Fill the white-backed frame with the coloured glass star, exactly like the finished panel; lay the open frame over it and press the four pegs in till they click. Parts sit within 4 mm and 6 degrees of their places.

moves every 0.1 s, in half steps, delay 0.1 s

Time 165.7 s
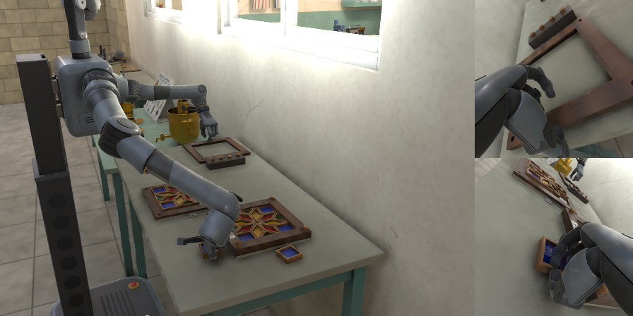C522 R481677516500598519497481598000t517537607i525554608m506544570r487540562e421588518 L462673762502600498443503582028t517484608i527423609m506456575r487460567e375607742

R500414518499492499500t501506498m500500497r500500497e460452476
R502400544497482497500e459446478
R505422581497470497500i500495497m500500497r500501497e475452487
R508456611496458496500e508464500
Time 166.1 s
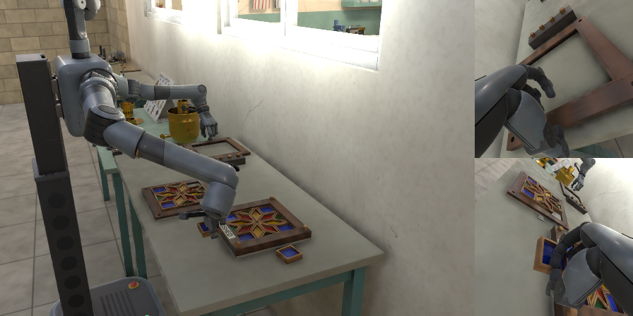C522 R481660523500598518488483598000t517538607i525554608m506544567r487540559e415579515 L462673761502600498443503582028t517484608i527423609m506456575r487460567e376607742

R508484627496452496500e526478509
R508494629496452496500t502506497m500501498r500501499e535492512
R504500631496450496500e539508516
R498498630496450496500e544520520
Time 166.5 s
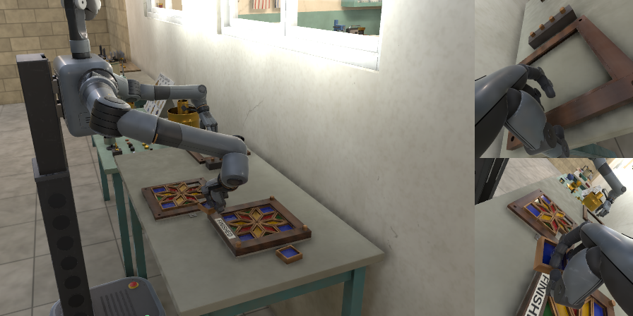C522 R482657550497599513454487588000t517538607i525554608m506544564r487542557e419574516 L462673762502600498443503582028t517484608i527423609m506456575r487460567e375607742

R494498631496450496500
R490500630497450497500
R485498628497450497500
R480498631497450497500e557558546
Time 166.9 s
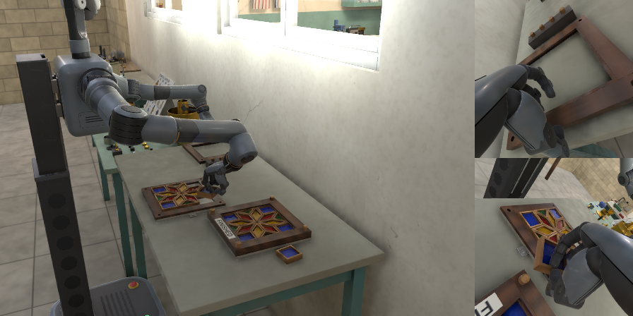C522 R479657581495600508422491561000t517538607i525554608m506545564r487542557e431585523 L462673762502600498443503582028t517484608i527423609m506456575r487460567e375607742

R473498626497450500500e561548553
R467496626497450500500
R460496624497452500500
R455500621499452499500
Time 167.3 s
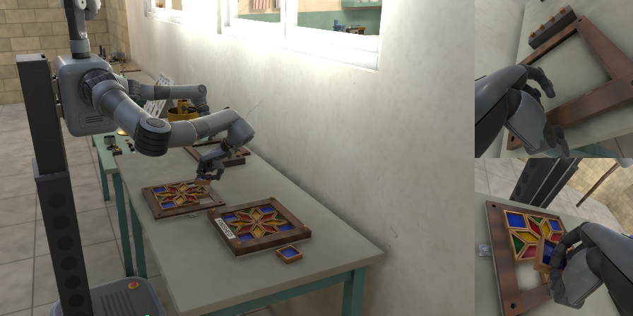C522 R473657604493600504406492533000t517538607i525554608m506545564r487542557e441593533 L462673762502600498443503582028t517484608i527423609m506456575r487460567e375607742

R455504615500452500500
R457510608499456501500e554526594
R465524587499466501500e543514582
R477538561499476501500
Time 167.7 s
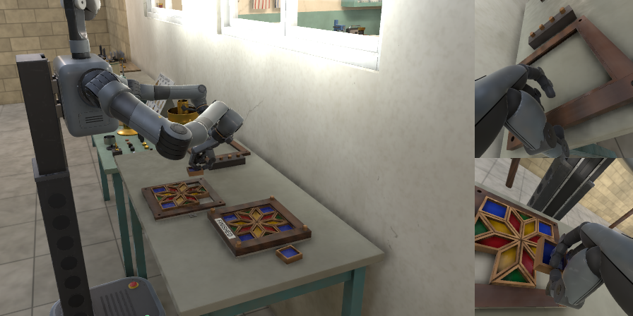C522 R463660630492600499400492497000t517538607i525554608m506545564r487542557e455604556 L462673762502600498443503582028t517484608i527423609m506456575r487460567e375607742

R484548533501486501500
R492548515503494500500
R497530503
R500510500500500500500
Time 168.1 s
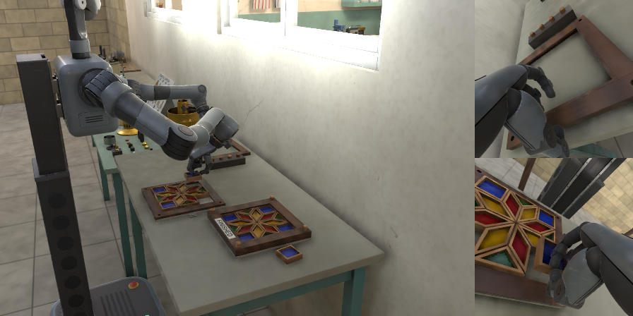C522 R461668635491600499401491491000t517538607i525554608m506545564r487542557e455608562 L462673762502600498443503582028t517484608i527423609m506456575r487460567e375607742

hold
R500500500
R500502500
R501510501499498499500
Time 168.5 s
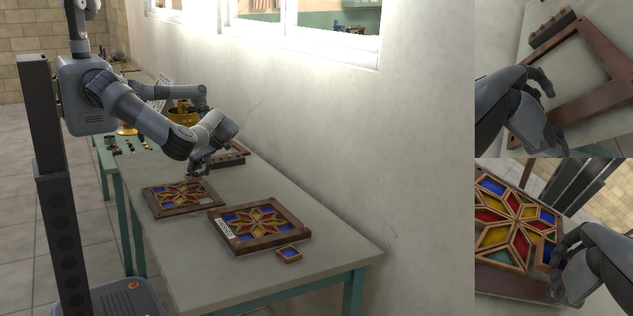C522 R461669635491600499401491491000t517538607i525554608m506545564r487542557e455609563 L462673762502600498443503582028t517484608i527423609m506456575r487460567e375607742

R503520503
R501518501499498499500
R500514500
R499510496
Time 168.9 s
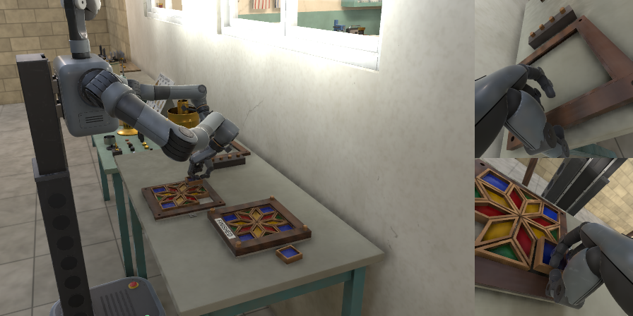C522 R461672635492600498401492489000t517538607i525554608m506545564r487542557e455610564 L462673762502600498443503582028t517484608i527423609m506456575r487460567e375607742

R496508493
R498508494
R499512499
R501514501
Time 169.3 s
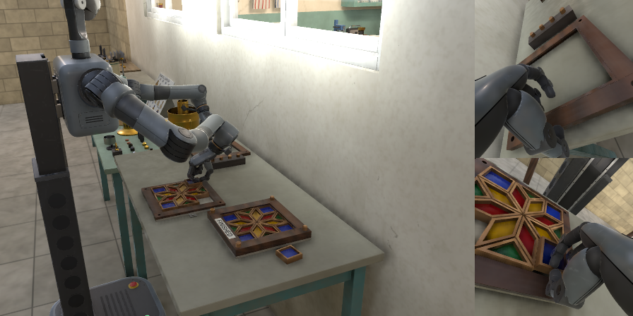C522 R461675634492600498401492489000t517538607i525554608m506545564r487542557e454610564 L462673762502600498443503582028t517484608i527423609m506456575r487460567e375607742

R503514503
R501508501
hold
hold
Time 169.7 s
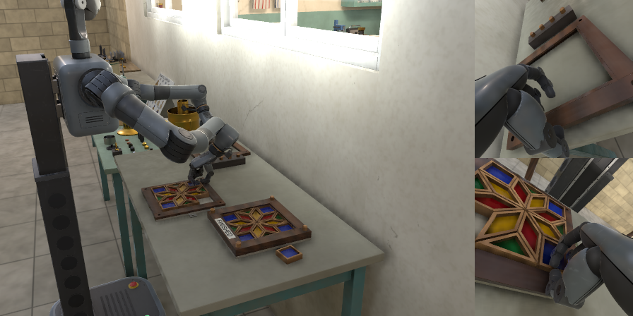C522 R461677634492600498401492489000t517538607i525554608m506545564r487542557e454611565 L462673762502600498443503582028t517484608i527423609m506456575r487460567e375607742

R499500501t501503499i500497499
R499502501t500501500i500499500
Rt500499500i500501500
R500500500t500498500i500502500
R500498500t500497500i500503500
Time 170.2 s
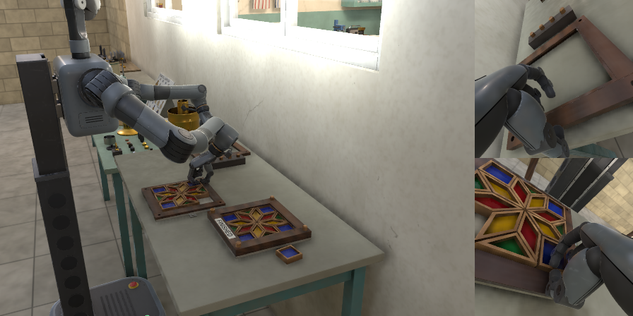C522 R461677634493600498401492489000t517537607i525555609m506545564r487542557e454611565 L462673762502600498443503582028t517484608i527423609m506456575r487460567e375607742

R501494499t500496500i500503500
R501490499t500496500i500504500m500500502r500499501
R500482500i500504500m500499505r500499505
R500464497500502500500m500500506r500499505
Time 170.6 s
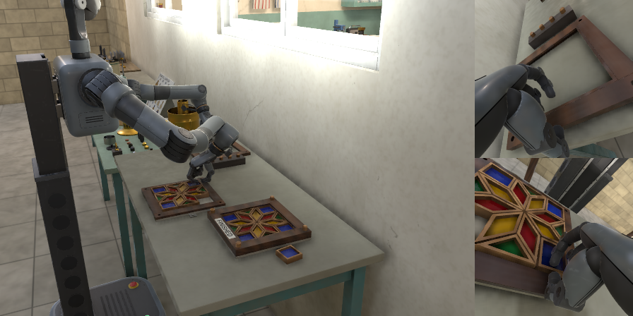C522 R461675634492600498401492489002t517533607i525559609m506545565r487541558e454611565 L462673762502600498443503582028t517484608i527423609m506456575r487460567e375607742

R505444493500506500500m500500506r500499506
R518434476499522499500m500500506r500499505
R532434458497538497500
R543458446499548496500r500500502
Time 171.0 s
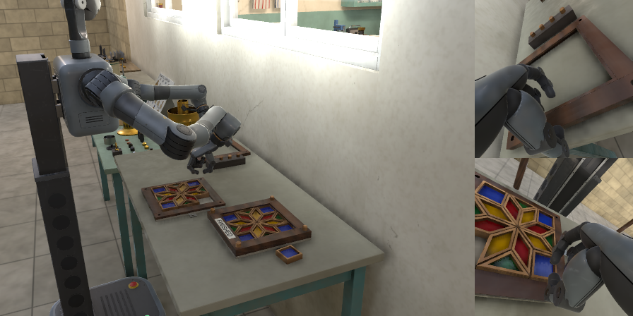C522 R464663631494600498400494501004t517532607i525561609m506544573r487540565e455607560 L462673762502600498443503582028t517484608i527423609m506456575r487460567e375607742

R547484442499552496500m500500501
R547498442499556496500
R547502442499556496500e471466440
R549502441500554497500
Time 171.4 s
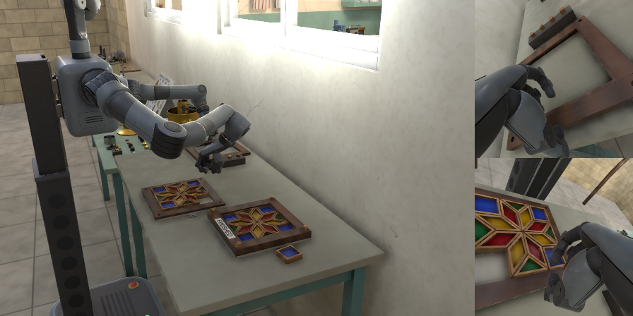C522 R475660617497600499410498544004t517532607i525561609m506544574r487540566e448598542 L462673762502600498443503582028t517484608i527423609m506456575r487460567e375607742

R549500441500554497500
R546500440500554494500
R546500440500554494500
R546500440502556496500
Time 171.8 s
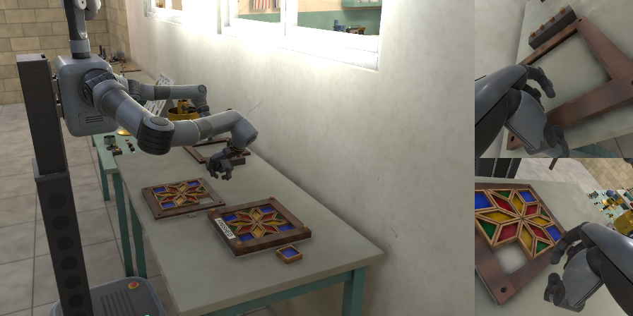C522 R486660605500600500435500576004t517532607i525561609m506544574r487540566e441591532 L462673762502600498443503582028t517484608i527423609m506456575r487460567e375607742

R546500440502556496500
R546500438502554496500
R546502435502554496500e473458473
R547502429503554495500
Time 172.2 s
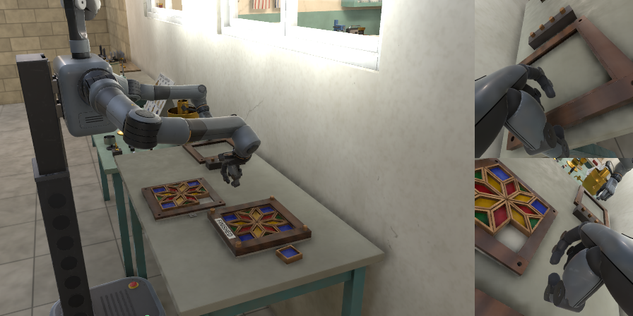C522 R496660591503600501471500596004t517532607i525561609m506544574r487540566e435583525 L462673762502600498443503582028t517484608i527423609m506456575r487460567e375607742

R545500428504554496500
R541500423504554496500
R542500417504556496500
R542500415504554496500
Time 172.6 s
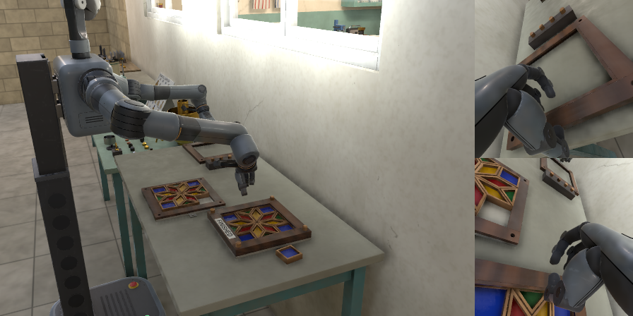C522 R505660577506600502506498600004t517532607i525561609m506544574r487540566e430577521 L462673762502600498443503582028t517484608i527423609m506456575r487460567e375607742

R542502409506554495500e482472489
R541502405506554495500
R540500397506554495500
R537500395507554496500
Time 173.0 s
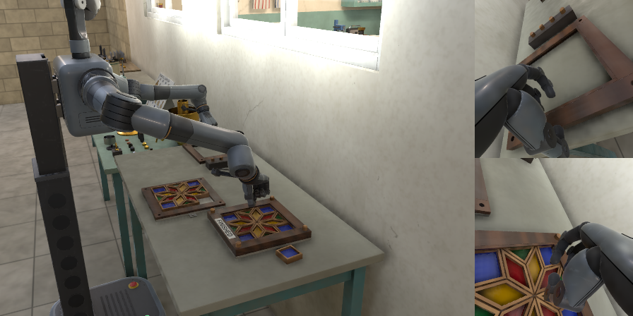C522 R514660557510599503545492589004t517532607i525561609m506544574r487540566e426571519 L462673762502600498443503582028t517484608i527423609m506456575r487460567e375607742

R536502387509554495500e488502492
R536502385509554495500
R535502383509554495500
R535508389510552496500
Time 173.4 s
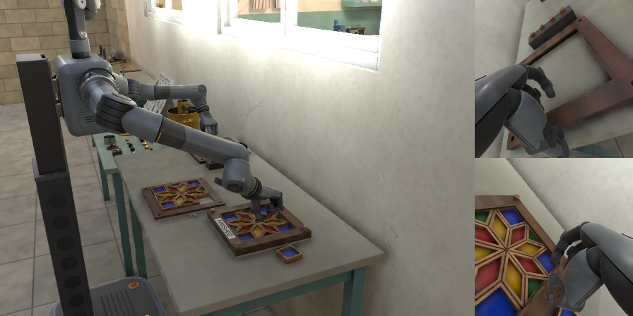C522 R524660530516599505579484559004t517532607i525561609m506544574r487540566e422573517 L462673762502600498443503582028t517484608i527423609m506456575r487460567e375607742

R531516400510548496500
R526530421506536498500e512538508
R517542447503524497500e515540511
R512550471501514499500
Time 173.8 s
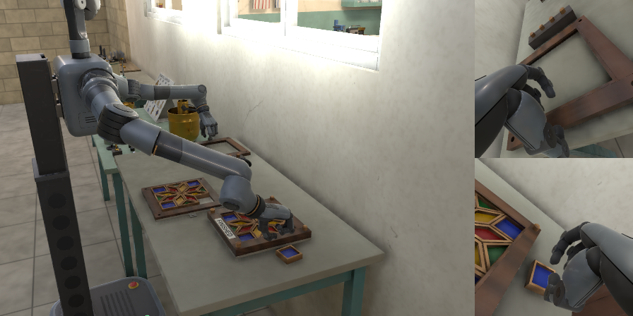C522 R529665512520598506592479534004t517532607i525561609m506544574r487540566e424582518 L462673762502600498443503582028t517484608i527423609m506456575r487460567e375607742

R505548488500508500500
R500530497
hold
hold
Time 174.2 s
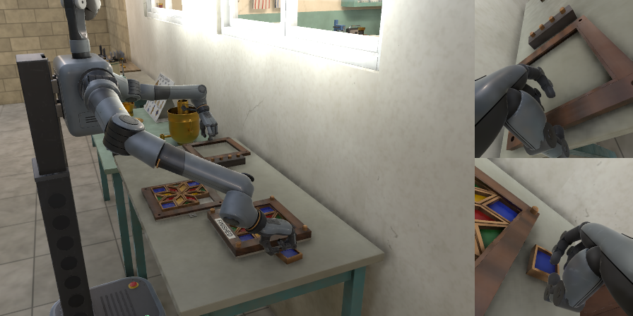C522 R530672510520598506593479530004t517532607i525561609m506544574r487540566e425587520 L462673762502600498443503582028t517484608i527423609m506456575r487460567e375607742

hold
hold
Re493516498
Re480536499
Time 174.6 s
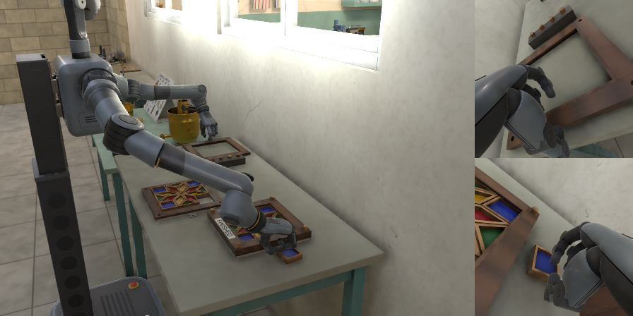C522 R530672510520598506593479531004t517532607i525561609m506544574r487540566e424588520 L462673762502600498443503582028t517484608i527423609m506456575r487460567e375607742

Re474546501
R500500500e478548506
Re481552512
R500500500e483558517
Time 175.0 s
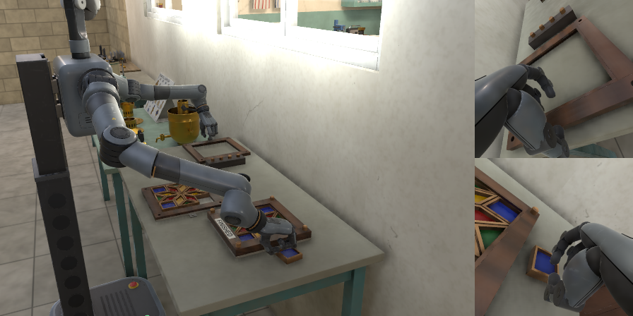C522 R530672511520598506593480531004t517532607i525561609m506544574r487540566e420596521 L462673762502600498443503582028t517484608i527423609m506456575r487460567e375607742

Re486560523
Re491560529
Re498560537
R501500499e506558543
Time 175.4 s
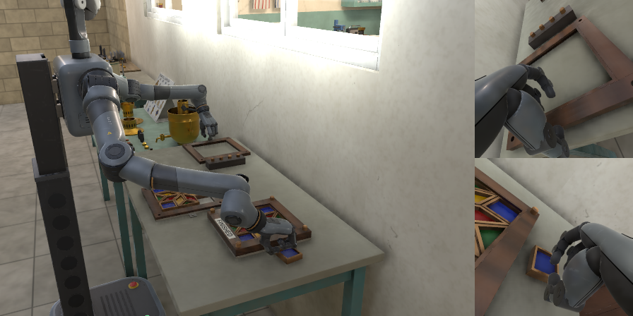C522 R530672511520598506593479531004t517532607i525561609m506544574r487540566e417608525 L462673762502600498443503582028t517484608i527423609m506456575r487460567e375607742

Re507542534
R500500500
hold
hold
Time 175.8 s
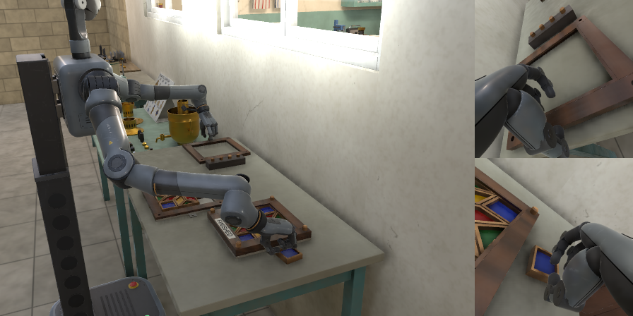C522 R530672511520598506593479531004t517532607i525561609m506544574r487540566e418617532 L462673762502600498443503582028t517484608i527423609m506456575r487460567e375607742

R500514500
R499530501
R499532501501498499500
R501524501t501503500i500498500
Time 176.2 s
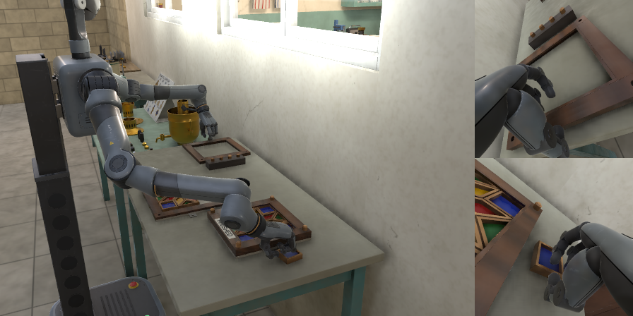C522 R530677510520598506593479531004t517532607i525561609m506544574r487540566e419618533 L462673762502600498443503582028t517484608i527423609m506456575r487460567e375607742

R500514500t501505500i500495500
R499508501
Rt500503500i500495500
R500502500t500503500i500496500
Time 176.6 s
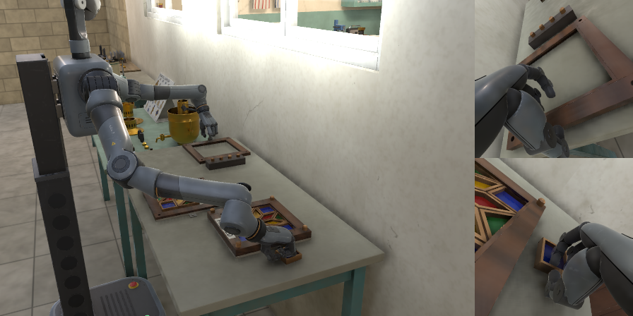C522 R530679511520598507592478531000t518536607i525556608m506544574r487540566e420618534 L462673762502600498443503582028t517484608i527423609m506456575r487460567e375607742

Ri500501501
Rt500500499i500499500
Rt501503497i500497498m500500498r500500498
Rt501505497i500495497m500500497r500500497
Rm500500497r500500497
R500496500i500495498m500500497r500500497
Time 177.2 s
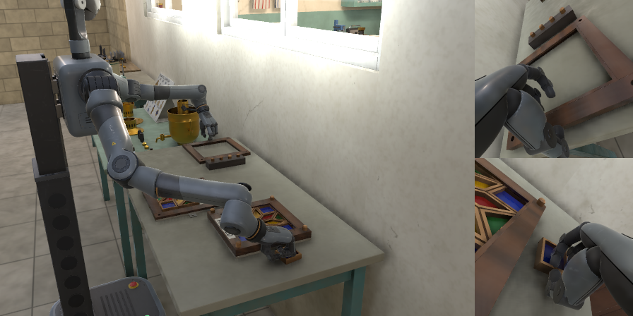C522 R530679511520598507593479531000t518537607i525554607m506544572r487540564e420618534 L462673762502600498443503582028t517484608i527423609m506456575r487460567e375607742

R500474500m500500497r500500497
R499446501t501505498m500500497r500500497
R488416513497494500500t501506497i500495498m500500497r500500497
R477402531496486501500
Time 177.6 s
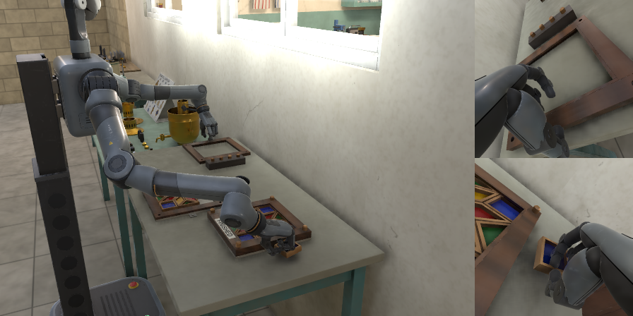C522 R530671511520598507592479532000t517537607i525553608m506544568r487540560e418617532 L462673762502600498443503582028t517484608i527423609m506456575r487460567e375607742

R457424560494472502500m500500497r500501498
R441458584496462504500
R435484598496456504500
R433494602496452504500m500501498r500501499
